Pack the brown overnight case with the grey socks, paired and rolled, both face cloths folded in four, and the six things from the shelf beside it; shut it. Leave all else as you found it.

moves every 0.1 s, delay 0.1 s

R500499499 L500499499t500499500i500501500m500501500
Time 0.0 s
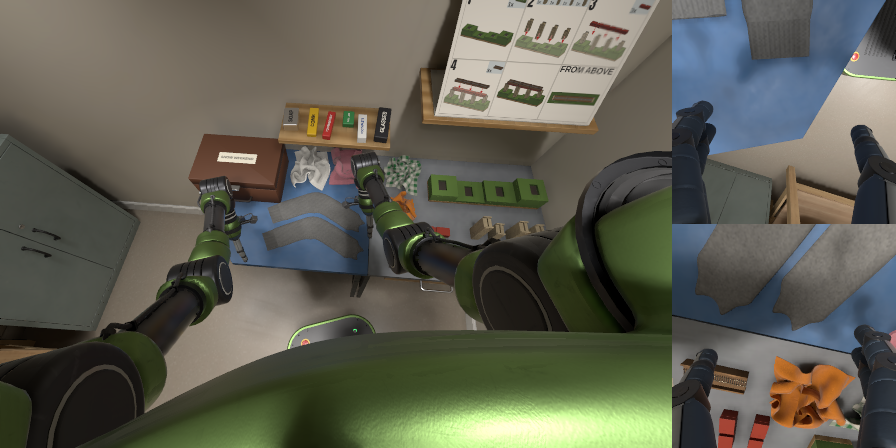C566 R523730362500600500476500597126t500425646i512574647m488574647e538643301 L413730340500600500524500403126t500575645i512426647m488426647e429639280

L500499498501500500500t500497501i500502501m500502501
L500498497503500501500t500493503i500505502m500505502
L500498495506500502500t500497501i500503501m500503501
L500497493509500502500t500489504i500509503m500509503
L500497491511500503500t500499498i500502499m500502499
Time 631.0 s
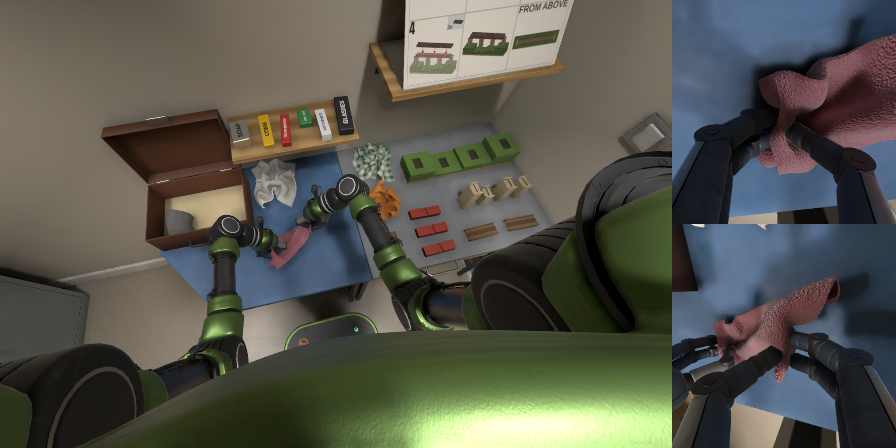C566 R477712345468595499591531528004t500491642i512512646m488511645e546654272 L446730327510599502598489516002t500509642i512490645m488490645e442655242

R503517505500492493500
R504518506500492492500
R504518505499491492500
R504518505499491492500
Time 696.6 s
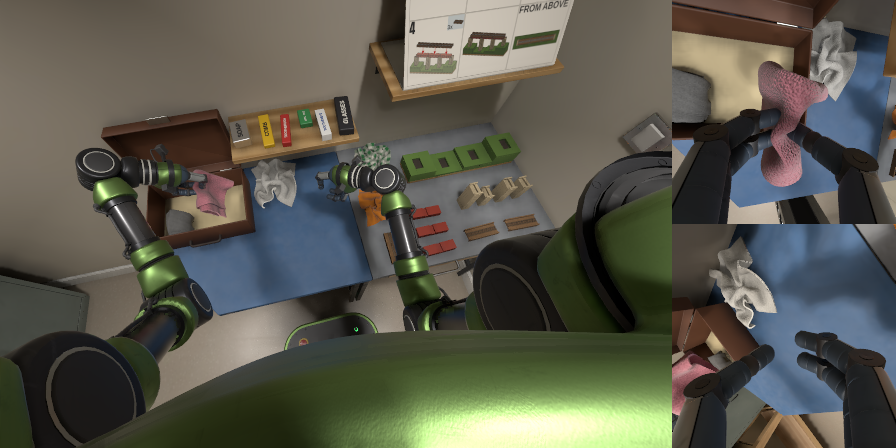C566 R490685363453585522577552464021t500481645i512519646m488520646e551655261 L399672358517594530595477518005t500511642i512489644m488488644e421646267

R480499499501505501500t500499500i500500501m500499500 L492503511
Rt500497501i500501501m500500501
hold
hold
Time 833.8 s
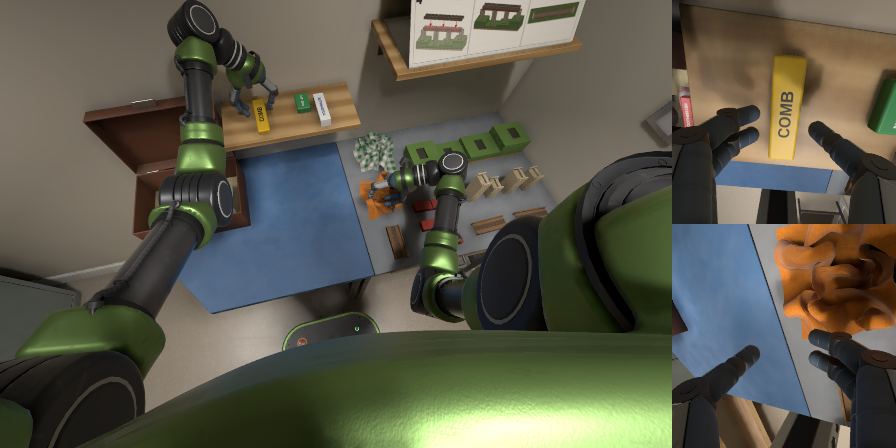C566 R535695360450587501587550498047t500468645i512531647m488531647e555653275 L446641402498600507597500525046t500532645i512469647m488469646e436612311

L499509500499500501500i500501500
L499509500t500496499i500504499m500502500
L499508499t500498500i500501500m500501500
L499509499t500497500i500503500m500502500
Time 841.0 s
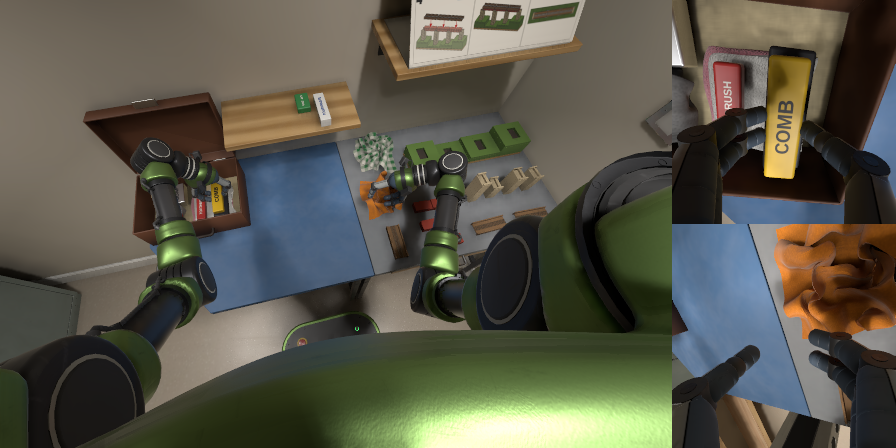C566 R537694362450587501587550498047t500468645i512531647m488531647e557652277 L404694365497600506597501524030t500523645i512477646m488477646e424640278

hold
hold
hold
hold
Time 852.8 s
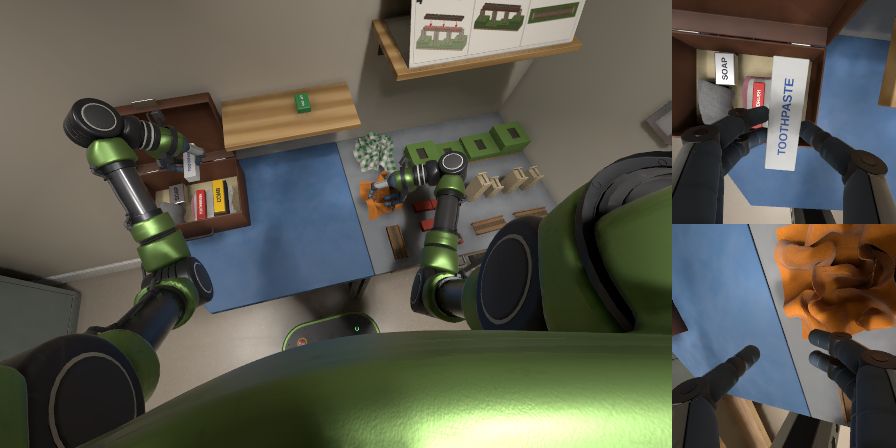C566 R537694362450587501587550498047t500468645i512531647m488531647e557652277 L401653363495596526597499524026t500522645i512479647m488478646e422640277

L477542489498500500500
L482542491498500500500
L487544492497500500500
L490545493497500500500
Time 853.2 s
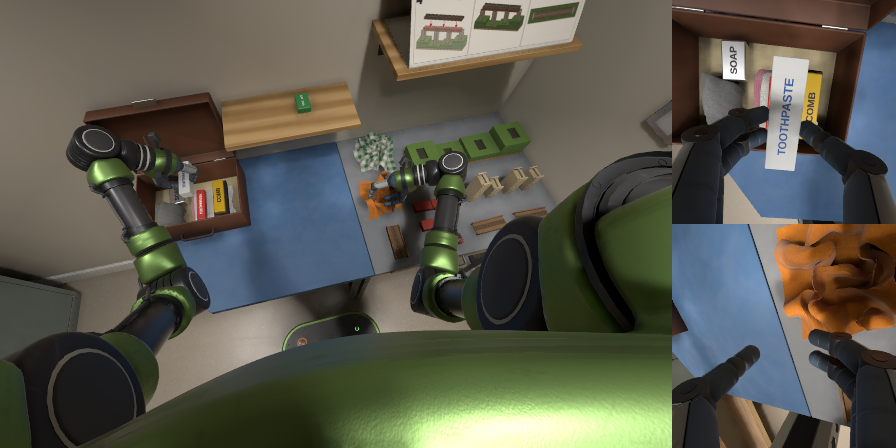C566 R537694362451587501587550498047t500468645i512531647m488531647e557652277 L392667360495597523597499524026t500522645i512479647m488478646e421642273

L494545495496500499500
L495543496496500499500
L497536497
L499528498498500500500
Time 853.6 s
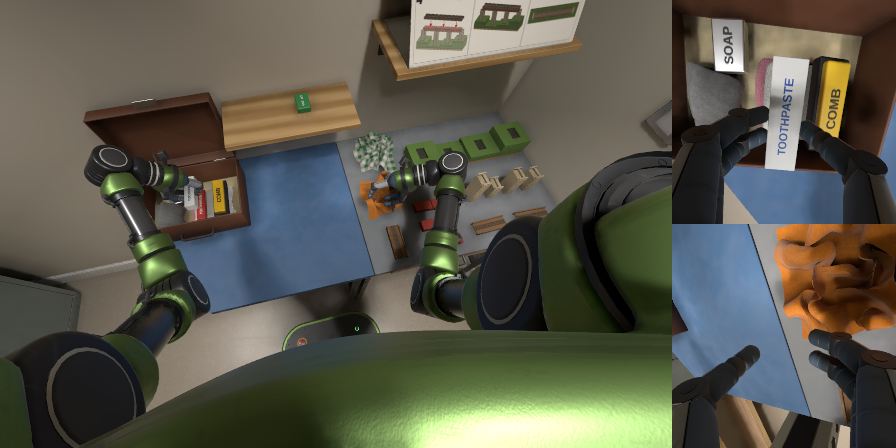C566 R537694362450587501587550498047t500468645i512531647m488531647e557652277 L389683358496598519597499524026t500522645i512479647m488478646e421643271

L500517498
hold
hold
hold
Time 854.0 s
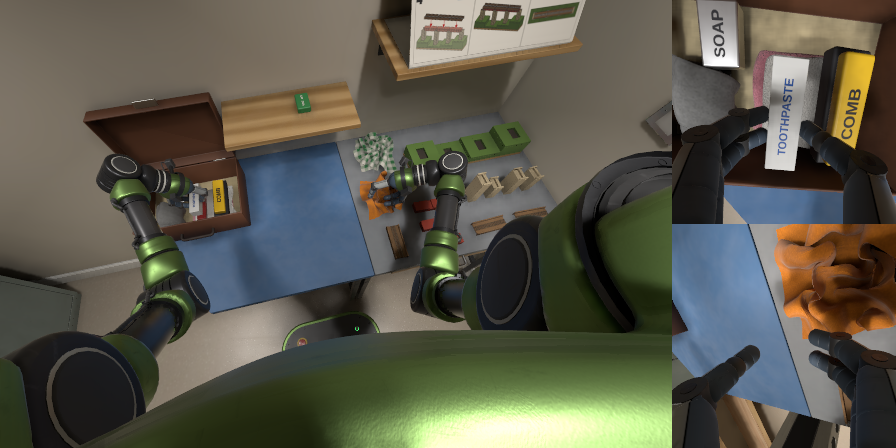C566 R537694362451587501587550498047t500468645i512531647m488531647e557652277 L389691357496598517597500524026t500522645i512479647m488478646e421643271

hold
hold
hold
L501499500
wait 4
L500502499
L500504499
L501506499
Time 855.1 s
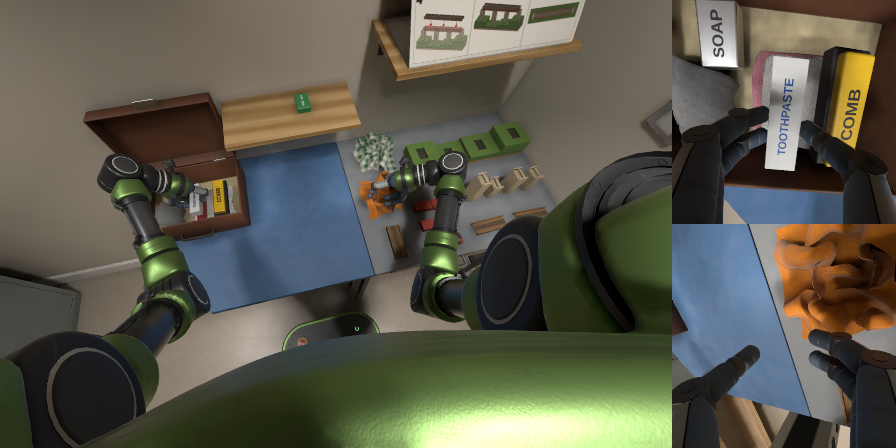C566 R537694362450587501587550498047t500468645i512531647m488531647e557652277 L389691358496598517597500524026t500522645i512479647m488478646e421643271

L501506499
L501506499
L500506499
L500506499
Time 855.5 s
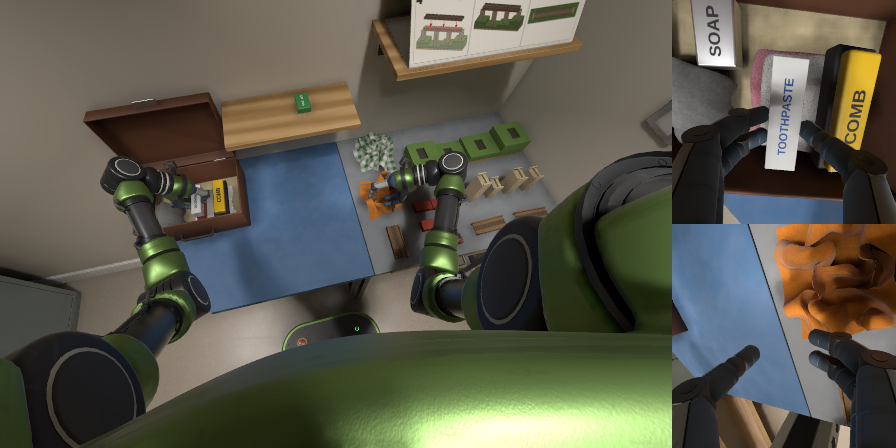C566 R537694362450587501587550498047t500468645i512531647m488531647e557652277 L389694358496598517597500524026t500522645i512479647m488478646e421643271

L500505499i500506498
L500503499
hold
hold
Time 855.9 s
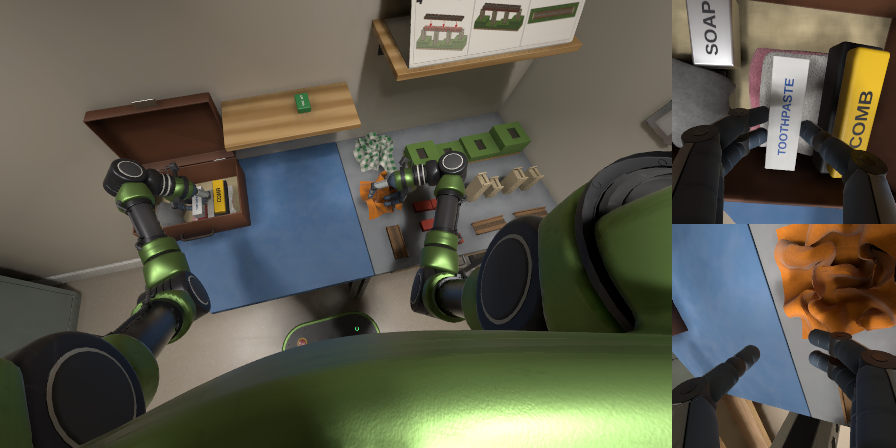C566 R537694362450587501587550498047t500468645i512531647m488531647e557652277 L389696358496598517597500524026t500522645i512479646m488478646e421643271

hold
Lt500498499i500503499m500502499
Lt500499500i500500501m500500501
Lt500501500i500498500m500498500
Lt500503500i500497500m500497500
Lt500504500i500496500m500496500
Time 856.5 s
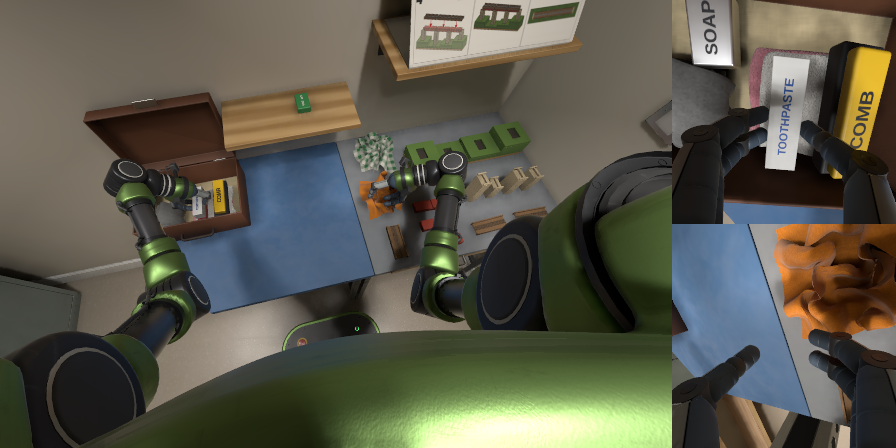C566 R537694362450587501587550498047t500468645i512531647m488531647e557652277 L389696358496598517597500524028t500523646i512478647m488478647e421643271

Li500497500
Lm500498500
Lt500501500
L501496499t500501500i500499500
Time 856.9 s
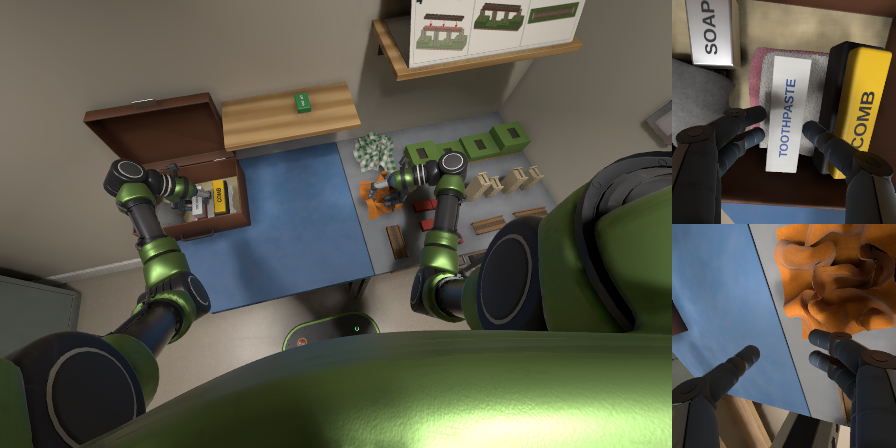C566 R537694362450587501587550498047t500468645i512531647m488531647e557652277 L389696357496598517597500524035t500527646i512475647m488474647e421643271

L501490499
L500479499
L500468499
L500467499
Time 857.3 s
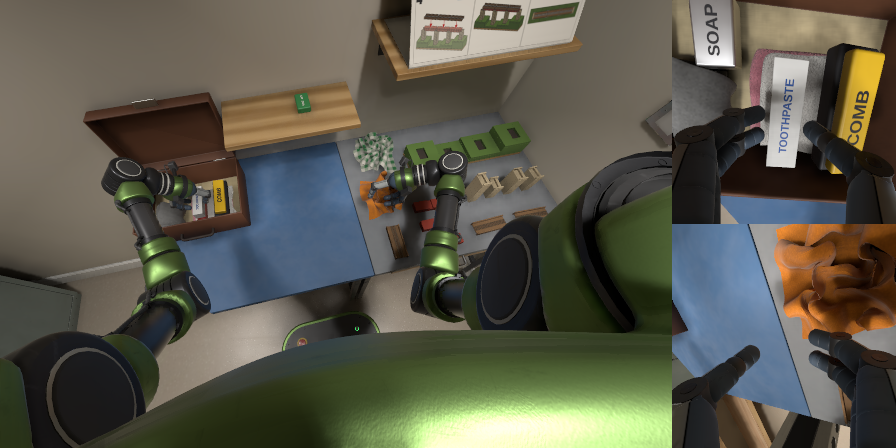C566 R537694362451587501587550498047t500468645i512531647m488531647e557652277 L389693358496598517597500524036t500527646i512474647m488474646e421643271

L500478499
L500490499
hold
hold
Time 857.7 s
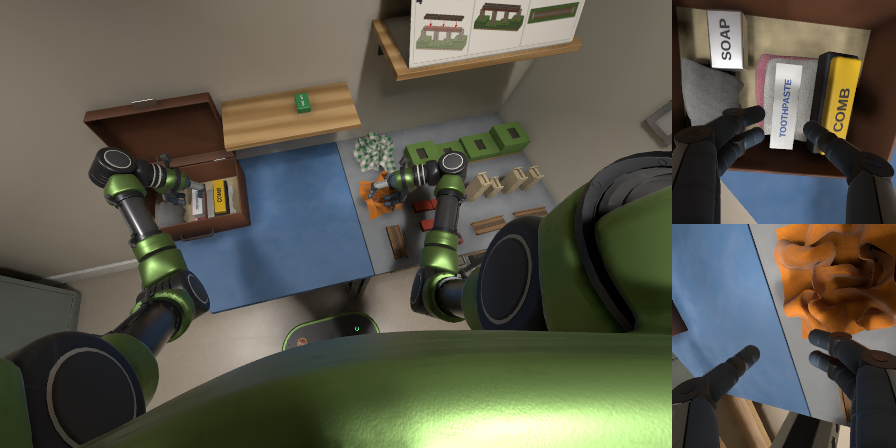C566 R537694362450587501587550498047t500468645i512531647m488531647e557652277 L389685357496598517597500524037t500527646i512474647m488474646e420642272

hold
L503490500501499500500
L506479501502499500500t500501500i500499500m500499500
L510466503503500501500
L514457504504500501500t500502500i500498500m500498500
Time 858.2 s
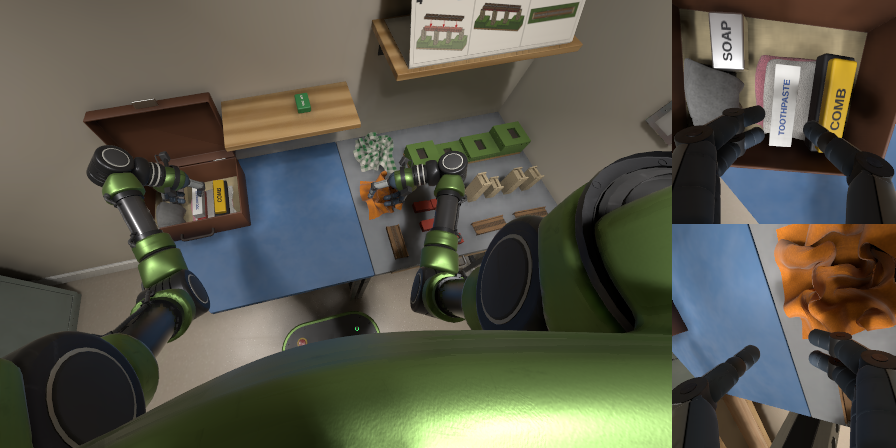C566 R537694362451587501587550498047t500468645i512531647m488531647e557652277 L390682358496598518597499525037t500528646i512474647m488474646e421642271

L519451507505501502500
L523449508506500502500i500498500m500498500
L527450510505500501500t500501500
L531453511504500501500t500502500i500498500m500498500
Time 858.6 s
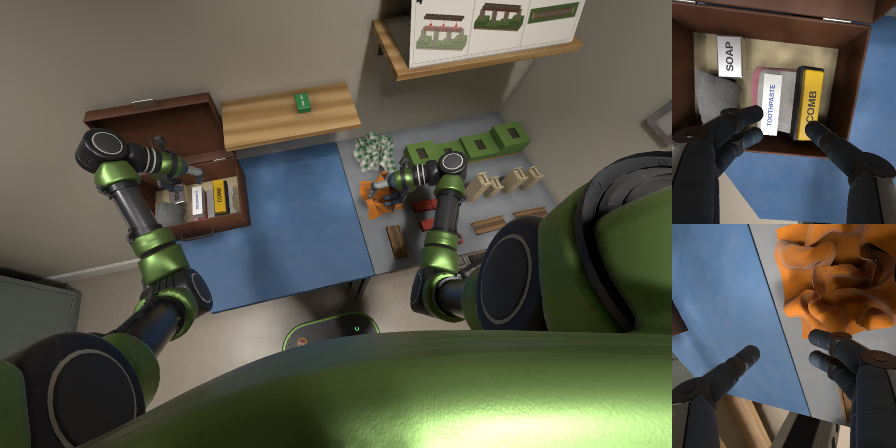C566 R537694362450587501587550498047t500468645i512531647m488531647e557652277 L395667360494597523597500524040t500529646i512472647m488472647e422642273

L535455514503500500500
L539457516t500502500i500498500m500498500
L543459519
L545461520501500500500t500501500m500498500
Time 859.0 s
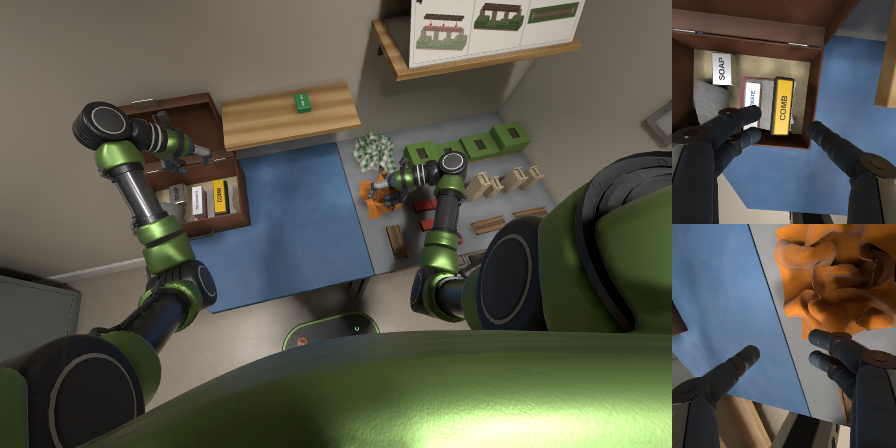C566 R537694362451587501587550498047t500468645i512531647m488531647e557652277 L407651365493596527597500524044t500531646i512470647m488470647e425641278

L547467522t500501500i500499500
L548473523t500501500i500499500
L549481525t500501500
L548487526t500502500i500498500m500499500
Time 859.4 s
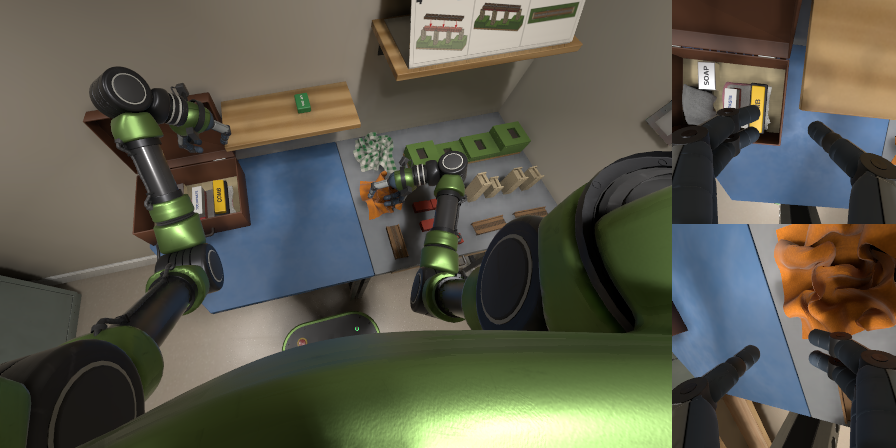C566 R537694362451587501587550498047t500468645i512531647m488531647e557652277 L422639373493596528597500524046t500532646i512469647m488469647e429636286

L547490529
L547492532500501500500m500498500
L548493535m500499500
L548493537t500501500i500499500m500499500
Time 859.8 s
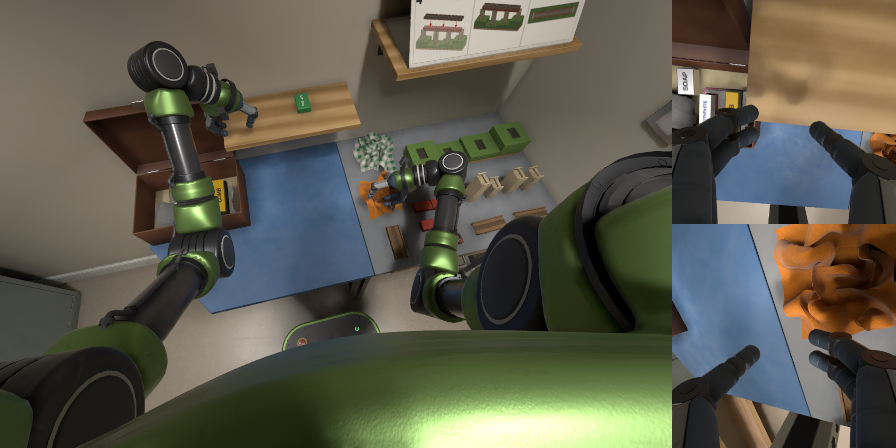C566 R537694362451587501587550498047t500468645i512531647m488531647e557652277 L439636383493596527597500524049t500534646i512468647m488468647e436632294

L547494538m500499500
L547495538t500501500i500499500
L546497537500500500500m500499500
L546500535
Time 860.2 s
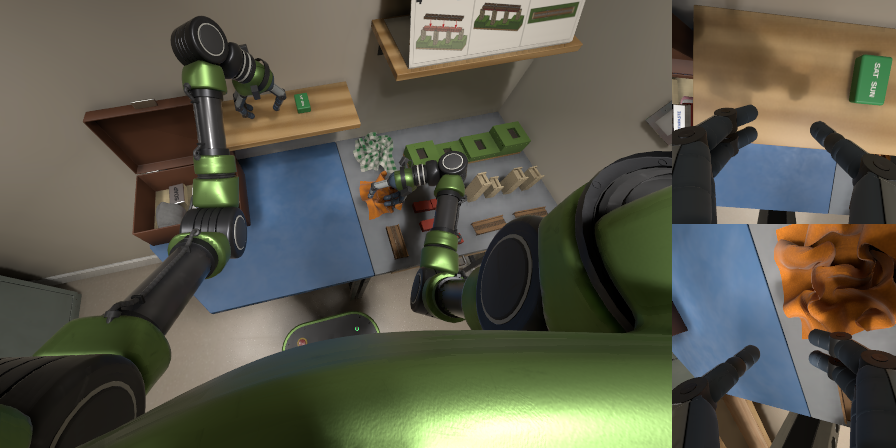C566 R535695360450587501587550498047t500468645i512531647m488531647e555653275 L454635395493596527597500523051t500534646i512467647m488467646e442625302

L542505533499501499500
L538511530
L531513524
L524512518
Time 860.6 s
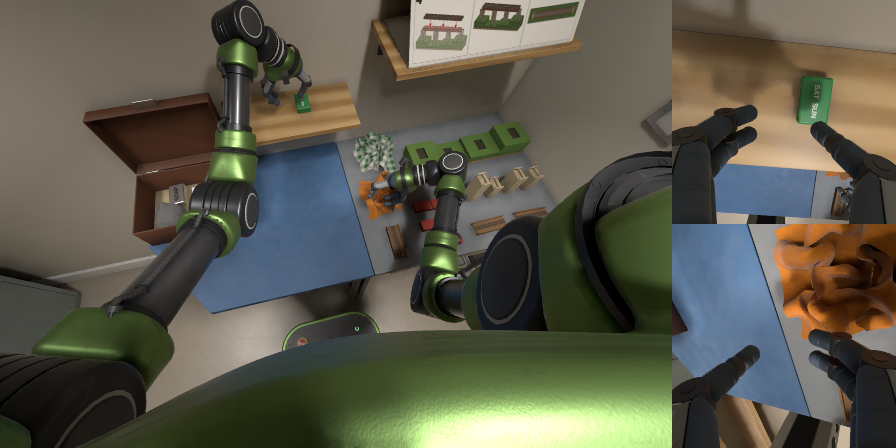C566 R535695360450587501587550498047t500468645i512531647m488531647e555653275 L469636407494597525597500523051t500535646i512467647m488467646e449615309

L513508510
L505504504500500500500
L500500500
hold
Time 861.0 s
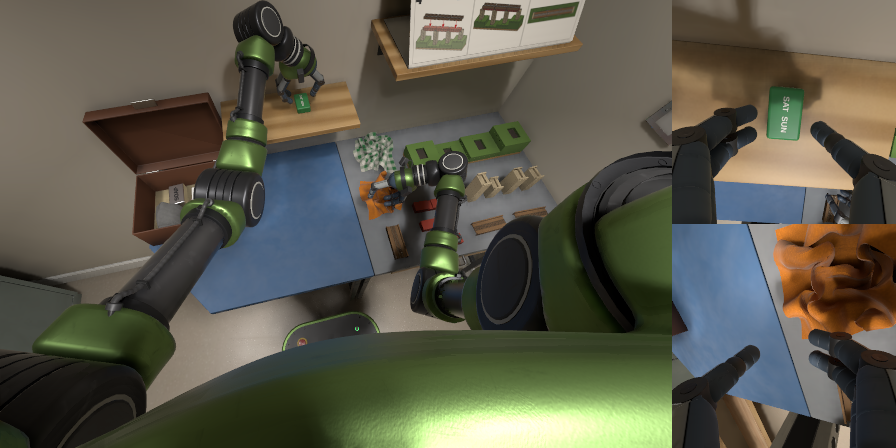C566 R535695360450587501587550498047t500468645i512531647m488531647e555653275 L475640412494597525597500523051t500535646i512467647m488466646e452611312

hold
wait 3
L498499498
hold
hold
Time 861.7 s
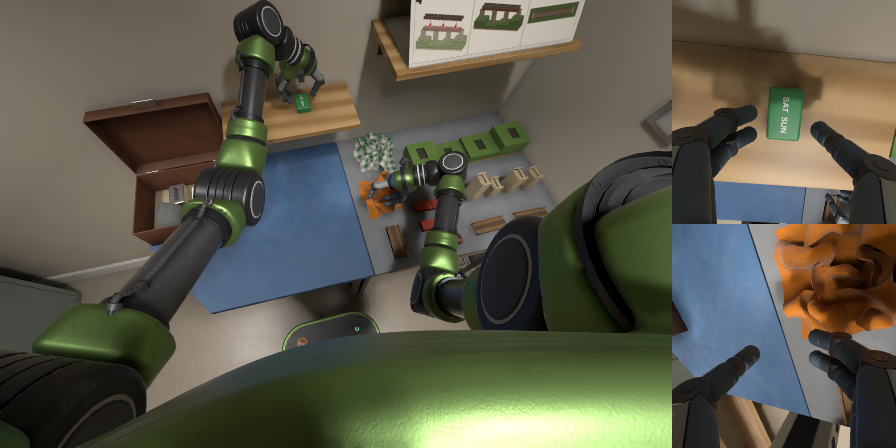C566 R535695360450587501587550498047t500468645i512531647m488531647e555653275 L475640412494597525597500523051t500535646i512467647m488466646e452610312

hold
L499503499
L499507500
L499510500501500500500
L499510500t500499500i500501500
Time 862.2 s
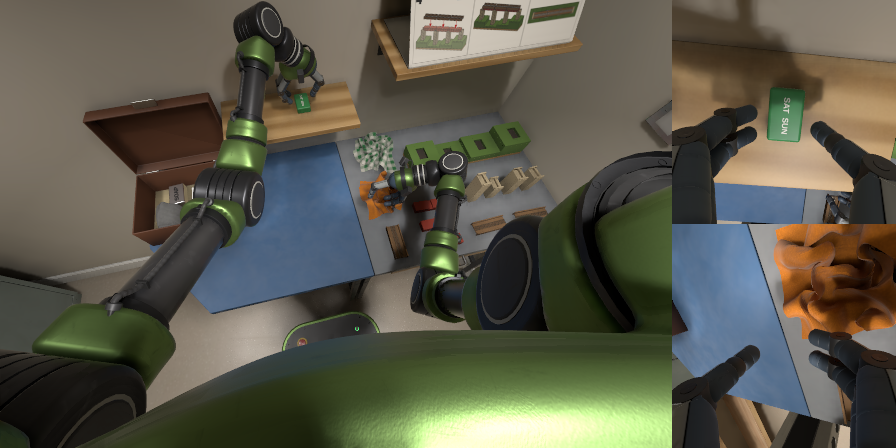C566 R535695360450587501587550498047t500468645i512531647m488531647e555653275 L475641413494597525597500523051t500535646i512467647m488466646e452611312

L499510500t500496499i500504499m500503499
L499509500t500498500i500502500m500502500
L499510500t500497500i500503500m500503500
L499509500t500500501i500499500m500500501
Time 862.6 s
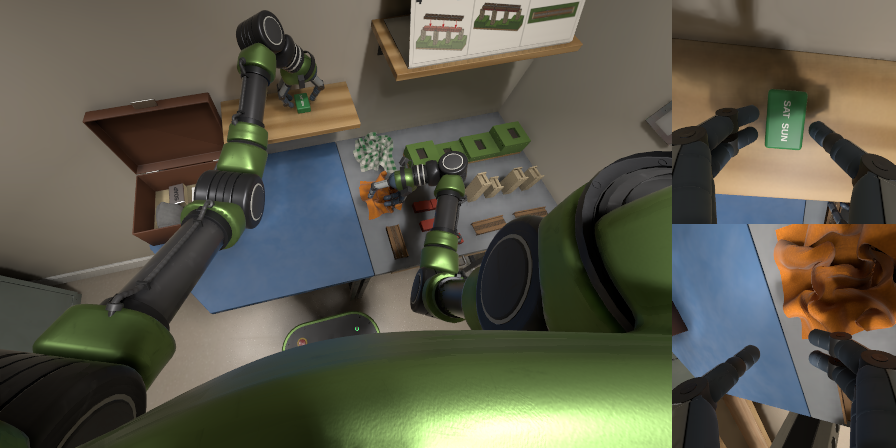C566 R535695360450587501587550498047t500468645i512531647m488531647e555653275 L475645413494596525597500523047t500532645i512469646m488468646e452612311

L499506500
L499503499t500501500i500499500
hold
L499499498
